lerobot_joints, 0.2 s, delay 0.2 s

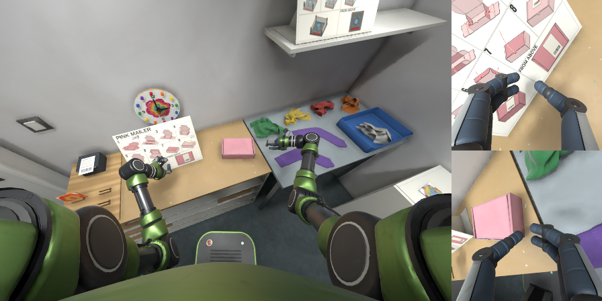R joints 23 24 67 71 -96 68, 649 -264 922, 37 45 -81, 2 -88 -47, 11, tips 0 -15 145, 12 14 146, -12 14 146. L joints 30 -5 112 31 -103 12, 511 349 934, 74 3 -67, -46 -70 -55, 24, tips 0 21 145, 12 -20 146, -12 -20 146. Torso joints 693. Base. Camera 104 0 1686, 55 1 -83, 1 -100 0
{"right_j1.pos": 22.9, "right_j2.pos": 23.8, "right_j3.pos": 66.6, "right_j4.pos": 71.3, "right_j5.pos": -96.3, "right_j6.pos": 67.6, "right_grip.pos": 9, "right_thumb_x.pos": 0.0, "right_thumb_y.pos": -14.7, "right_thumb_z.pos": 145.4, "right_index_x.pos": 11.5, "right_index_y.pos": 13.5, "right_index_z.pos": 146.4, "right_middle_x.pos": -11.5, "right_middle_y.pos": 13.7, "right_middle_z.pos": 146.4, "left_j1.pos": 30.0, "left_j2.pos": -5.3, "left_j3.pos": 112.4, "left_j4.pos": 31.2, "left_j5.pos": -103.3, "left_j6.pos": 12.3, "left_grip.pos": 19, "left_thumb_x.pos": 0.0, "left_thumb_y.pos": 21.2, "left_thumb_z.pos": 145.3, "left_index_x.pos": 11.5, "left_index_y.pos": -19.8, "left_index_z.pos": 146.4, "left_middle_x.pos": -11.5, "left_middle_y.pos": -19.7, "left_middle_z.pos": 146.4, "t1.pos": 693.1, "forward.pos": 0.0, "left.pos": 0.0, "turn_left.pos": 0.0}

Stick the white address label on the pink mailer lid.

{"right_j1.pos": 22.8, "right_j2.pos": 23.7, "right_j3.pos": 66.7, "right_j4.pos": 71.2, "right_j5.pos": -96.3, "right_j6.pos": 67.6, "right_grip.pos": 11, "right_thumb_x.pos": 0.0, "right_thumb_y.pos": -15.8, "right_thumb_z.pos": 145.8, "right_index_x.pos": 11.5, "right_index_y.pos": 14.5, "right_index_z.pos": 146.8, "right_middle_x.pos": -11.5, "right_middle_y.pos": 14.7, "right_middle_z.pos": 146.8, "left_j1.pos": 44.5, "left_j2.pos": -1.2, "left_j3.pos": 109.2, "left_j4.pos": 24.1, "left_j5.pos": -107.5, "left_j6.pos": -7.2, "left_grip.pos": 19, "left_thumb_x.pos": 0.0, "left_thumb_y.pos": 21.4, "left_thumb_z.pos": 145.3, "left_index_x.pos": 11.5, "left_index_y.pos": -18.8, "left_index_z.pos": 146.0, "left_middle_x.pos": -11.5, "left_middle_y.pos": -19.8, "left_middle_z.pos": 146.5, "t1.pos": 693.1, "forward.pos": 0.0, "left.pos": -0.1, "turn_left.pos": 0.0}
